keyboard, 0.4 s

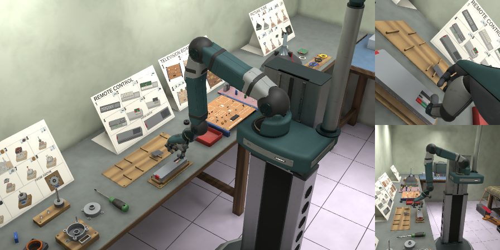R -48 1324 1656, -2 100 2, -79 -3 61, 12, tips 17 28 106, 17 66 108, 6 44 74. Base. Camera 1369, 0 57 82, 100 -1 0

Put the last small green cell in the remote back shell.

> a20 r2 w18 x1
